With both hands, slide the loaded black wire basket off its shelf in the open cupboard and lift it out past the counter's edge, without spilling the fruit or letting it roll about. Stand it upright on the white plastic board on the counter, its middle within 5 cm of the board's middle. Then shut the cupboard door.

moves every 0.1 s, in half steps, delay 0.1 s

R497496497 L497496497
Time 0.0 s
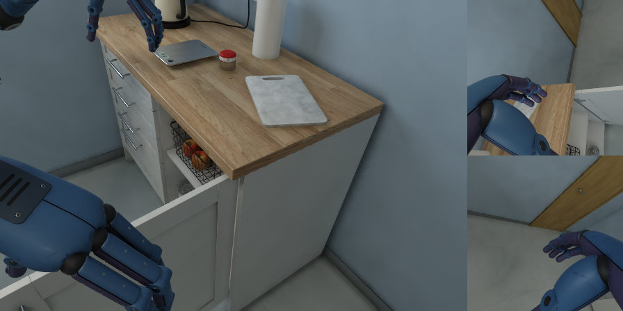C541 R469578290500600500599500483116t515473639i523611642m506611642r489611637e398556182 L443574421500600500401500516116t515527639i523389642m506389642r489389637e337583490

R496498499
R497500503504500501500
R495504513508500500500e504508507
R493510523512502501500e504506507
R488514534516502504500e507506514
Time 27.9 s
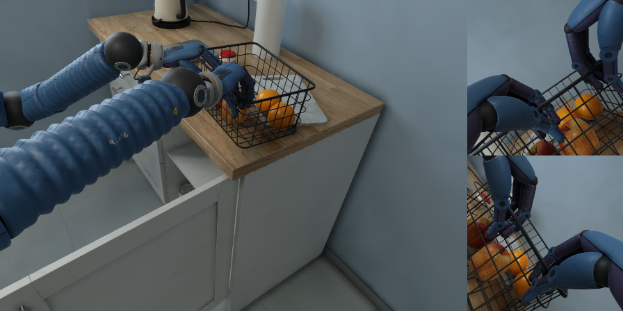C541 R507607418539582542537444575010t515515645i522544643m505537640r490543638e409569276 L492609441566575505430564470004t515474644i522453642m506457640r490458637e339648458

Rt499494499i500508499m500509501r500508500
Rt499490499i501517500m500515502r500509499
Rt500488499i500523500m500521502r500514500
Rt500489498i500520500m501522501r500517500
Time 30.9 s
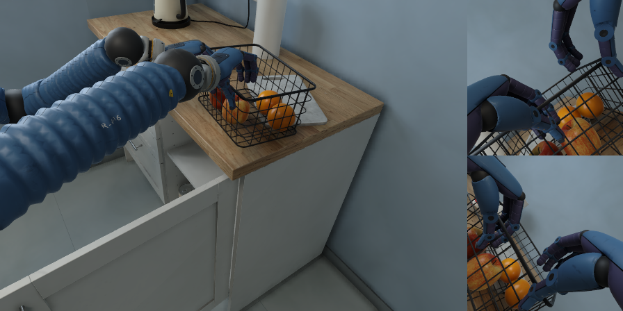C541 R505597417539582542536444575056t515506644i523577642m506576642r490577637e410563272 L492608441564577504428562468004t515473644i522453642m506456640r490458637e340646460

R443488419495488503500e515496409 L512490519501506496500
R445520411495486505500e511516406 L516490526501506496500
R448542412494484507500e508530414 L521492534502508492500
R450552415494484507500e503542417 L524494536502508492500
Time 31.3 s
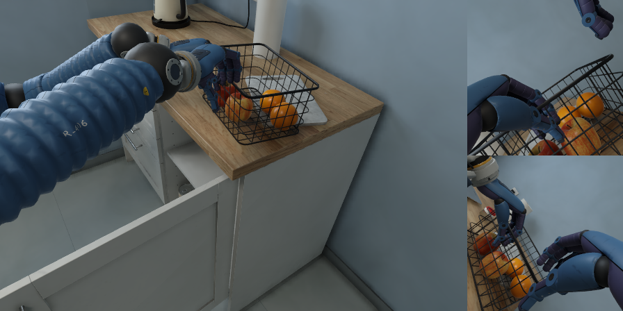C541 R495593402536583542531447579056t515506644i523577642m506576642r490577638e413558251 L495607445564577501426561470004t515473644i523453642m506456640r490457637e341643463

R451562419495484505500e501558426 L526492539502508492500
R454566422497484505500e496570429 L528488539501510494500
R456570424499484506500e492580435 L528490539501510494500
R458574425499484506500e488590438 L528490539501510494500
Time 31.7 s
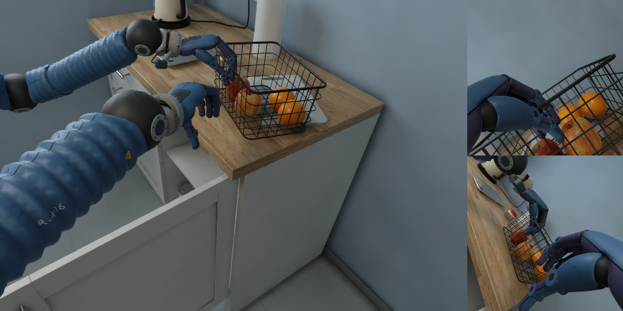C541 R486606386528586543523451584056t515506644i523577642m506576642r490577638e413566232 L502608453565576497426562475004t515473644i523453642m506456641r490457638e341636467

R459576429501484506500e482598443 L528488539501510494500
R460576433503484505500e477608449 L527486541501510494500e516458520
R461582438505486505500e469618456 L527488541501508494500e517460516
R463586438507486506500e463622463 L528490539501508494500e518456519
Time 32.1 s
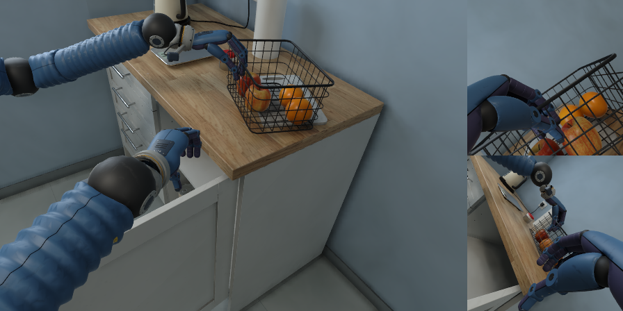C541 R477622371520586546516451586056t515506644i523577642m506576642r490577638e409584217 L509608461564576492424562481004t515473644i523453642m506456641r490457638e342626473

R464586442507486506500 L528488539499510494500e521454517
R466588443509486506500 L528490539499510494500e524456514
R465588447511488507500 L529488542501510494500e529460509
R465590449511488507500 L528488539501508494500
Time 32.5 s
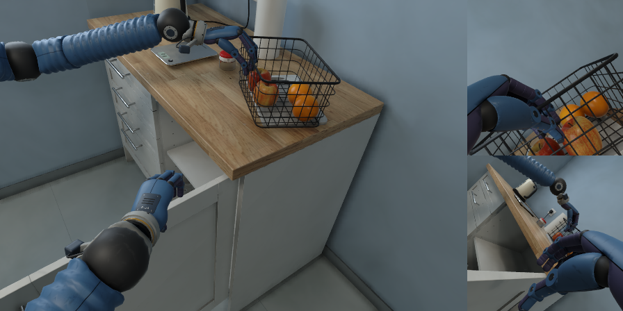C541 R470641360512585552509447584056t515506644i523577642m506576642r490577638e400608207 L516608469564576487423562486004t514473644i523453641m506455641r490456638e346615477

R467592449512488509500 L523490534501506494500
R467590449514490509500e436608500 L516492528502506492500
R467592449514490509500e436596500 L508496520500506490500
R468588452515492507500e437588506 L501498513501502488500t503463495i497514492m500507495r500504498
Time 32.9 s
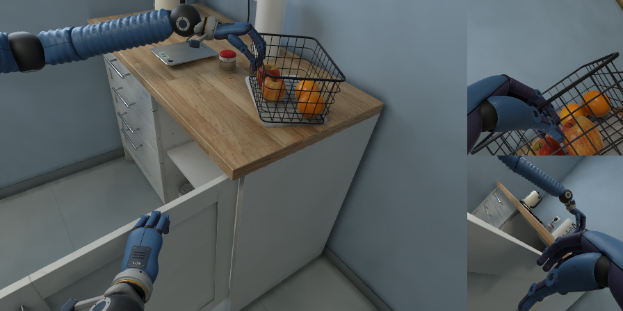C541 R462662348502579561506439579056t515506644i523577642m506576642r490577638e383636202 L522608478563576484423563492004t514473644i523453641m506455641r490456638e351610478

R470578460513492507500e446576512 L497498505
R477560468511494507500e458554513 L495494503502500490500
R486532480
R494510492 L497490497
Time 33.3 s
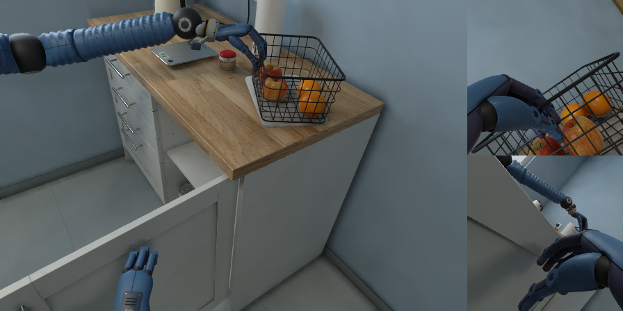C541 R456677342495574567505433574056t515506644i523577642m506576642r490577638e375647202 L522610479566574483425565493004t514474644i523453641m506455641r489456638e350611478

R497496497500500500500 L497488497499500494500
R498496500
hold
R495496503500498500500 L497494495500502498500t502480499i498507497m499504498r500502499
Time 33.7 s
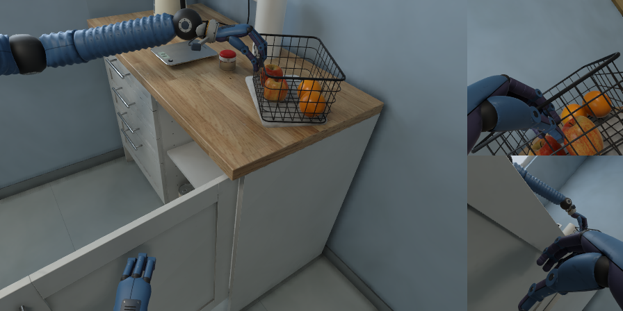C541 R456678341495573568505432573056t515506644i523577642m506576642r490577638e373648202 L523610479566573483425566493004t514474644i523453641m506455641r489456638e351611477

R489496512500492500500 Lt500498500i500501500m500501500r500501500
R482496523 L497492497500500498500t500501500i500499500m500499500r500499500
R477494528500500500500
R471496526500508500500 Lt500499500i500499499m500499499r500498500
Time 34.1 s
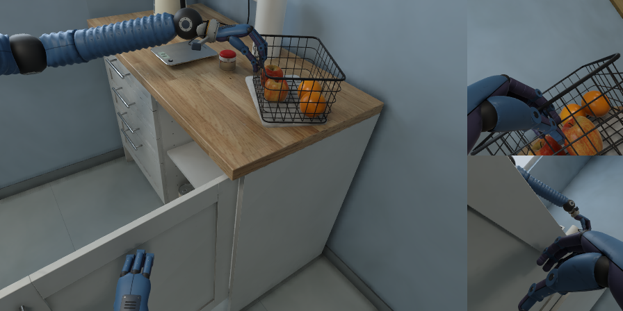C541 R454678343492573568502432573056t515506644i523577642m506576642r490577638e374648205 L523610479565574482424565493007t514476644i523453642m506455641r489456639e351611477

R469496528502508500500 L497498497500500500500t500501500i500499500m500499500r500498500
R466498531502506500500e496508509 L497496497t500504500i500495500m500495500r500495500
R461498542502504500500i501502501e501506515 L497496497t500508500i501486500m500487500r500490499
R457496552502504500500 L497488497t501511500i500485501m500484501r500487499
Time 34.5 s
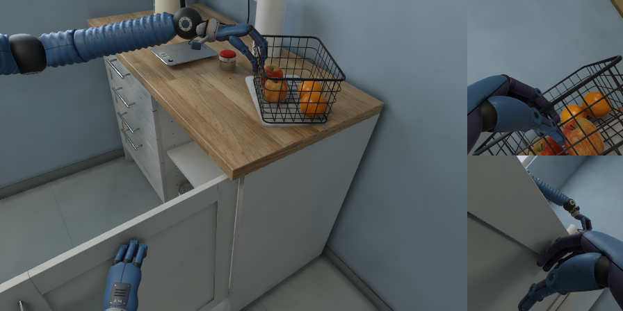C541 R449678349495573569507432573055t515506644i522575641m506576642r490577638e372650205 L523610479565574482425565493012t514478644i523450641m506452641r489452638e351611477

R452498565501506502500 L494472499500500498500t501511500i500486501m500484501r500484499
R450496577504508501500 L492452498t500510499i499489501m500487501
R446496590504510501500e508510547 L487438495t500510499i500490500m500488500r500487500
R448496601504512501500e516504555 L474434490i500492500m500491500r500488500
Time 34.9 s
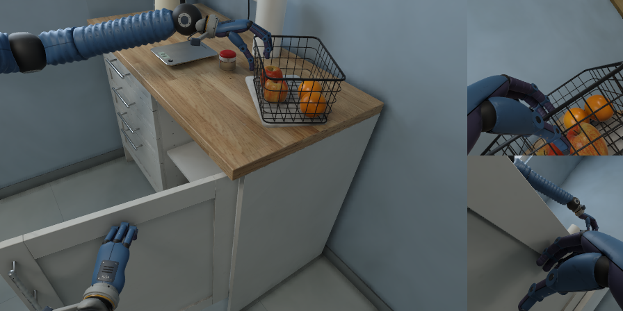C541 R440679363497572570511431571056t515506644i523576642m506576642r490577638e372653209 L522605479566573482425566493044t515491644i523431642m506432642r489434637e351609478

R455496605504512501500i500502501e524496565 L455436483502498499500
R464498603504512501500 L440452474t500500499e452488522
R475496593504512501500i500501500 L434472466500498498500t500498500e448514513
R483498584502514500500i500500499 L430494463500498498500t500497500e446536504
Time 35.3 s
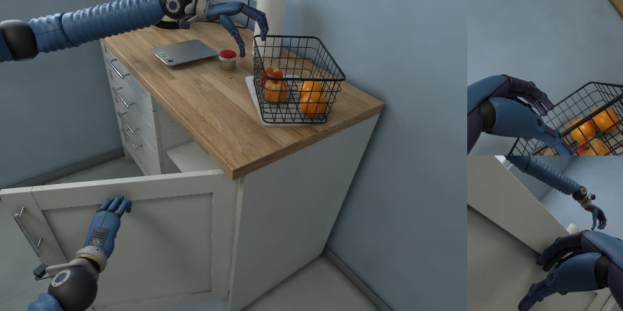C541 R430679387503569572518429568056t515506644i523578643m506576642r490577638e378651223 L513593476567573484426567493058t515496643i523424642m506423642r489423637e341605483

R488496589502514500500i500499499 L425506458
R491494601504516499500 L417514452503498497500
R495498601504518499500e563426599 L411526449503498497500
R499498592502516499500m500502501e547438599 L409532448503498497500
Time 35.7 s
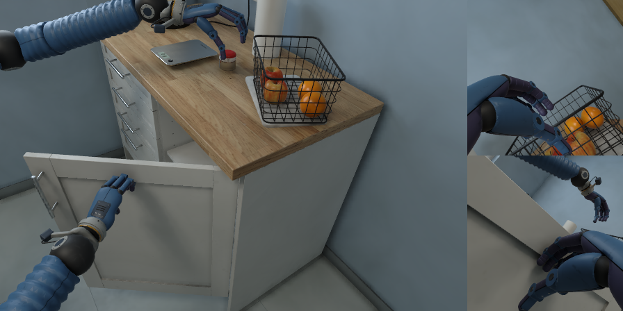C541 R429679407510567573526427563055t515506644i523577642m506575641r490577638e389639239 L497596467569571487427568492055t515494644i523423642m506423642r489423637e328619481

R506496579502514500500e516472592 L411534449502498499500
R507496567502514500500e489506582 L413536449502496499500
R509496558502514499500e479522573 L415542450502496499500
R509496549500512498500e476526566 L417546450502496499500
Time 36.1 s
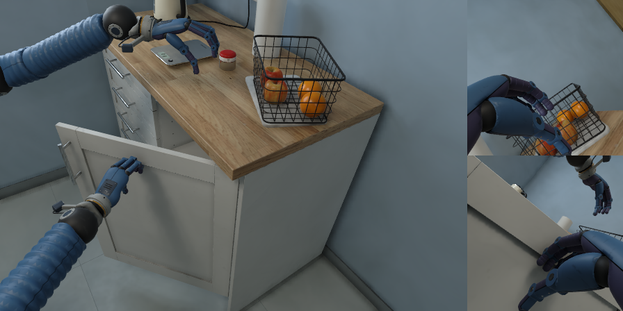C541 R431679422517566573532426560056t515506644i523577642m506577642r490577638e391636251 L481602459570570489429570492055t515493644i523423642m506423642r489423637e317633475

R511496543500510498500e474524560 L418548454502498499500
R508496539502508500500e477520556 L418548456504498499500
R509494533502508500500e481512549 L417552460504496499500
R508496527500508498500 L419556461504494501500
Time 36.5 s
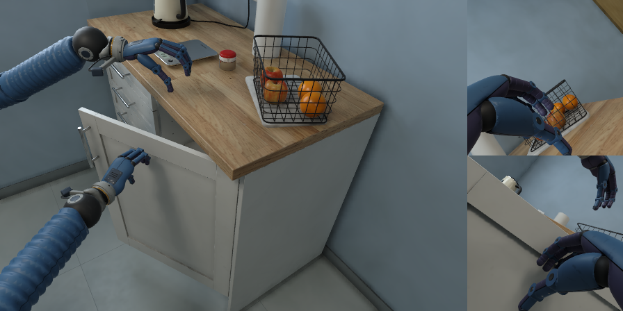C541 R433679432522566572536426557056t515506644i523577642m506577642r490577638e387640262 L464613451572570493430571491055t515493644i523423642m506423642r489423637e302649464

R507496524500506498500 L422556464504494501500
R506498518500506500500 L422560466504496501500
R498496501 L423564470504496501500
R489492477 L426566475503494503500
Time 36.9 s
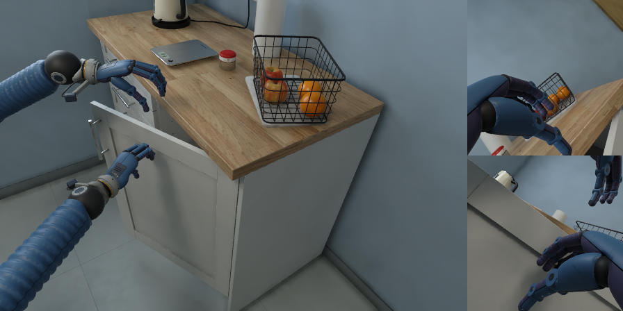C541 R435679437525566571538426555056t515506644i523577642m506577642r490577638e385640269 L447626444572570498430571490055t515493644i523423642m506423642r489423637e284660451

R485490449500500498500e517492453 L429568479503494503500
R481484430500498500500e524486432 L430572482503494503500
R484482416500494500500e525482418 L432574484503494503500
R488476411500492500500e522478413 L435578487503494503500
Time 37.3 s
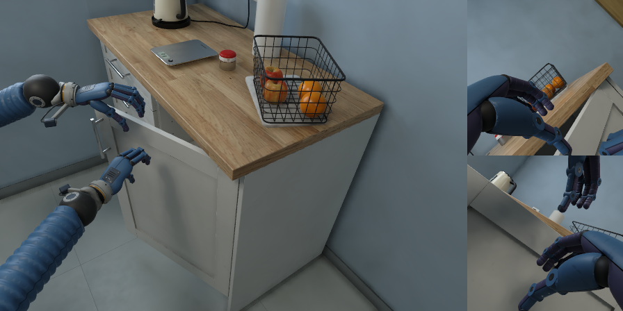C541 R432677426525566571538426555056t515506644i523577642m506577642r490577638e391637254 L430643439570571504430570489055t515493644i523423642m506423642r489423637e261667432

R494474408500492500500e518476412 L440582492503494505500
R499472407498492500500e516476411 L445586498501492504500
R505470409498490500500 L449586500501492504500
R509468410498490501500 L452586503501494504500
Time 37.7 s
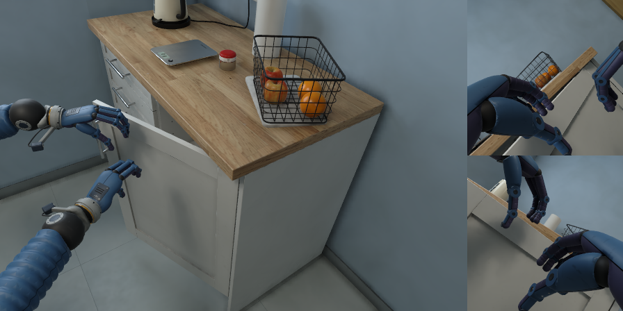C541 R431673410523566572535426557056t515506644i523577642m506577642r490577638e394632239 L420658438569572508429569487055t515493644i523423642m506423642r489423637e249668422

R512464411498490500500 L460576505501494504500
R512466411498490500500 L470564505499494504500
R513468415500490500500 L488540509500494502500
R514466421500490502500 L506514518500492500500
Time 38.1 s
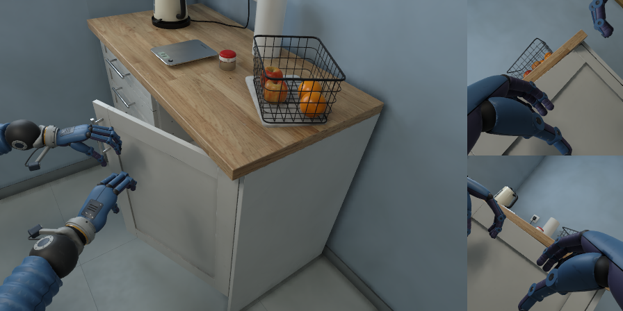C541 R433667391518567572531427561056t515506644i523577642m506577642r490577638e395626220 L411675440566574511428567484055t515493644i523423642m506423642r489423637e240668411

R511472435498492501500 L515500526500496500500
R509478453498494500500 L513496532500502500500
R504486474 L514494536500502500500
L517496535502494499500
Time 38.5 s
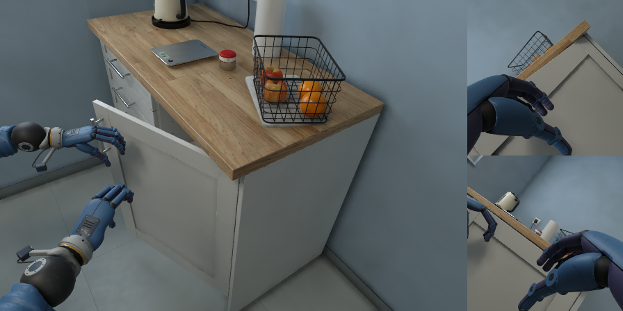C541 R436662377513568572527427563056t515506644i523577642m506577642r490577638e393624207 L414678446566574513428567483055t515493644i523423642m506423642r489423637e243668415

L522496536502488499500
L530496540503484497500
L538496550503480497500
R499496498 L546498558503478497500
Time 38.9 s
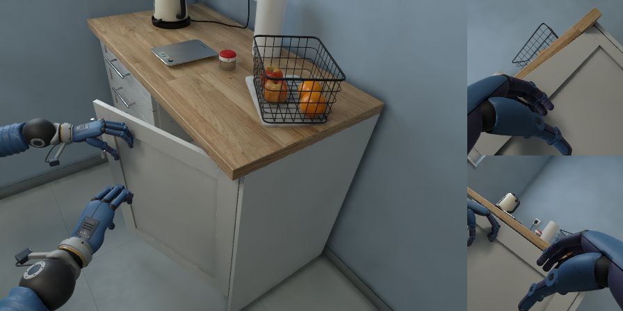C541 R436661376513568572527427563056t515506644i523577642m506577642r490577638e393624206 L418678453566573518430568478055t515493644i523423642m506423642r490424637e250674411

L552498561503480495500
L552498559505482495500
L549498552505484497500
L545496543503488497500
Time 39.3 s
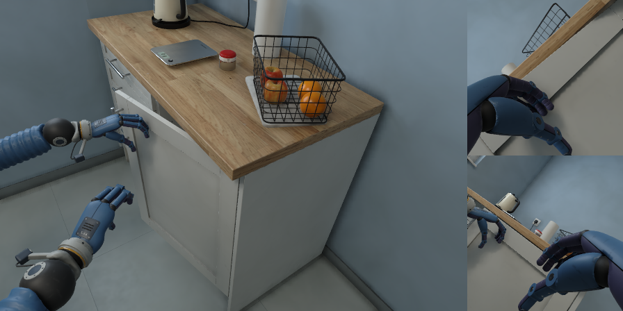C541 R436661376513568572527427563056t515506644i523577642m506577642r490577638e393624206 L429678466565571529436571470055t515493644i523423642m506423642r489423637e268684402

L541496536503490497500
L536496533503492497500
L533496528503494497500
R498496500 L530496523
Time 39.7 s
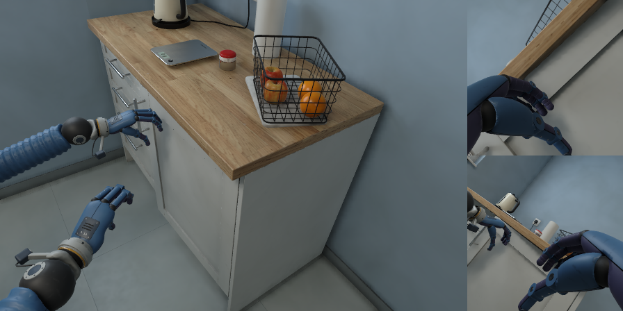C541 R436661376513568572527427563056t515506644i523577642m506577642r490577638e393623206 L439678476564568535440573467055t515493644i523423642m506423642r489423637e285688400

L525496518502496499500
L521496517
L517496514502498499500
L516494512
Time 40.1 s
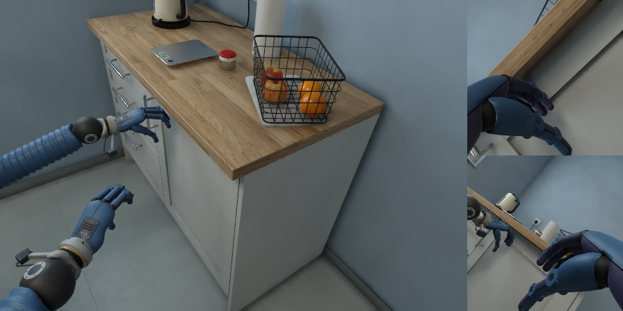C541 R436661376513568572527427563056t515506644i523577642m506577642r490577638e393623206 L445678480564567537441574466055t515493644i523423642m506423642r489423637e291689401

L511496507
hold
L502498500500500500500
Lm500496501
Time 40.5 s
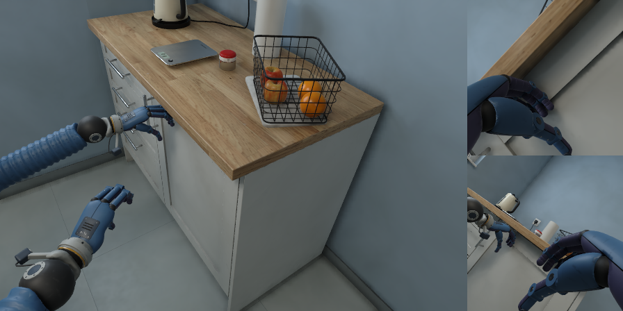C541 R436661376513568572527427563056t515506644i523577642m506577642r490577638e393623206 L446678482564567538442575467054t515493644i523423642m506426641r489423637e293689401

hold
Rt500497500i500503501m500503500r500503500 L496496499t500502500i500498500m499494502r500498500
Rt500494499i500506500m500506500r500506500 L483494492t500506499i500495500m499489502r500495500
Rt500491498i500509500m500509500r500509500 L469490485t500509499i500492500m499485501r500492500
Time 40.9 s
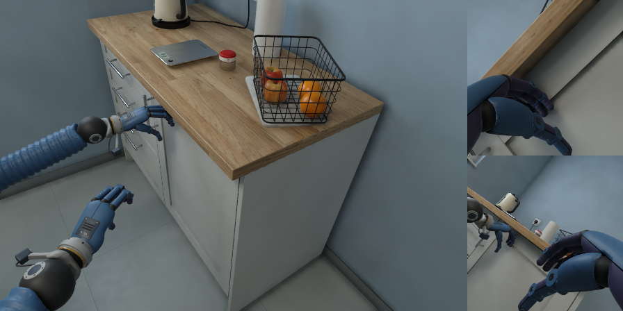C541 R436661376513568572527427563058t515505644i523577642m506578642r490578638e393624206 L446678482564566538443575467055t515494644i523423642m506425642r489422637e292689400

Rt501490498i500510500m500510500r500510500 L451486474t500510498i500490500m500487499r500490500
Rt500490500i500511500m500511500r500511500 L435484469t500511498i500489500r500489500
Rt500490501i500511500m500511500r500511500 L430484465t500510501i500489500m501494499r500489500
Rt500489500i500511500m500510500r500511500 L430484465t500507501i500490500m501493500r500490500
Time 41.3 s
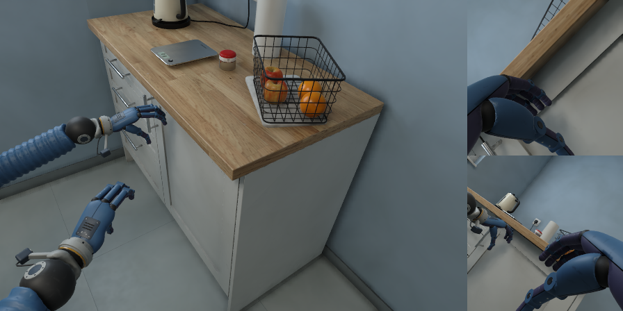C541 R436661376513568572527427563082t515493642i523590642m506590642r490591638e393623206 L437677477564567538442574467081t515506642i523411642m505408642r489410637e284689397

Rt500488498i500510500m500510500r500510500 L432484466t500511499i500490500m500491500r500490500
Rt500489497i500510500m500510500r500510500 L439486470t500512497i500490500m500490500r500490500
Rt500490497i500510500m500511500r500510500 L452488475t500512496i500489500m500489500r500489500
Rm500507500 L467492482t500509497m500492500r500492500
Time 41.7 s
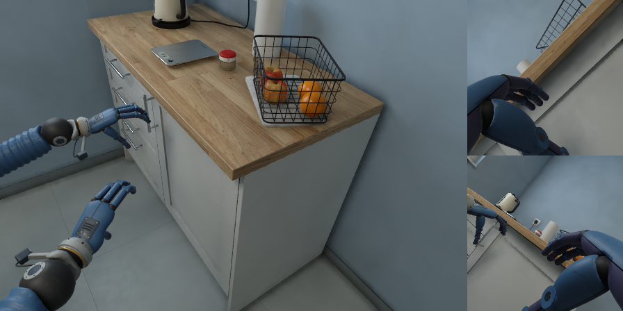C541 R436661376513568572527427563113t515478641i523606642m506606642r490607638e393624206 L422674470564567538442574467110t515520641i523395643m506395642r489395637e268687390

L483494492
Rt500499500
hold
hold
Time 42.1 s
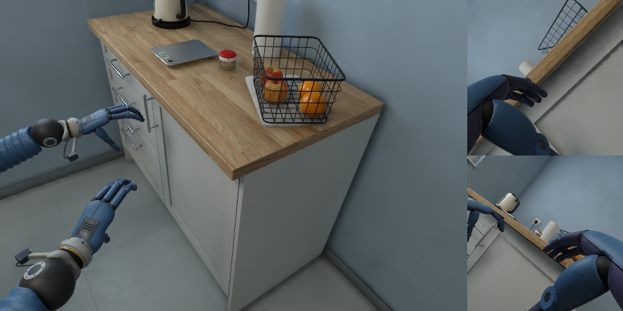C541 R436661376513568572527427563116t515474639i523611642m506611642r490612638e393624206 L419673468564567538442574467116t515527639i523390643m506389642r489389637e266686389

hold
hold
hold
hold
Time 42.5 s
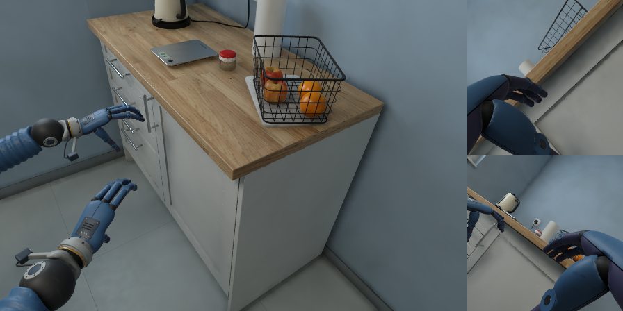C541 R436661376513568572527427563116t515473639i523611642m506611642r490612638e393624206 L419673469564567538442574467116t515527639i523390643m506389642r489389637e266686389

hold
hold
hold
hold
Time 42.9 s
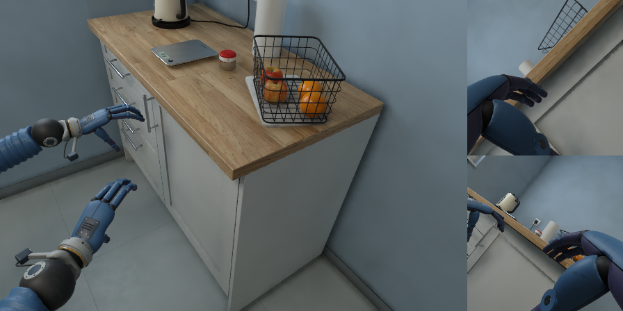C541 R436661376513568572527427563116t515473639i523611642m506611642r490612638e393624206 L419673468564567538442574467116t515527639i523390643m506389642r489389637e266686389

done
